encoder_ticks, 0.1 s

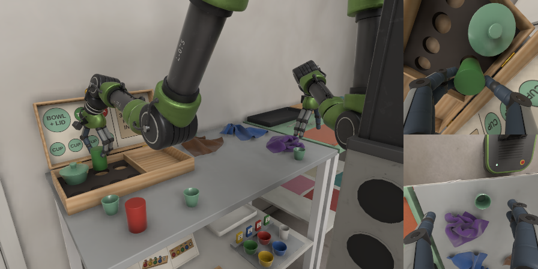R joints 33 -16 131 -32 -90 -130, 299 -431 973, 0 0 -100, 0 100 0, 126, tips 0 -75 146, 12 74 147, -12 74 147. L joints 3 24 80 -18 -67 -152, 673 285 954, 1 0 -100, 87 50 1, 43, tips 0 30 145, 12 -31 146, -12 -30 147. Torso joints 718. Base. Camera -204 505 1290, 75 -58 -32, -62 -79 -1
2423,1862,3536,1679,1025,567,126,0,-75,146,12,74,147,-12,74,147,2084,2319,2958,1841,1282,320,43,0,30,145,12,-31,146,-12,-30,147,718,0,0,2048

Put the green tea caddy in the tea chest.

2424,1862,3536,1680,1025,567,126,0,-75,146,12,74,147,-12,74,147,2083,2316,2947,1837,1295,325,28,0,16,141,12,-20,144,-12,-19,144,718,0,0,2048
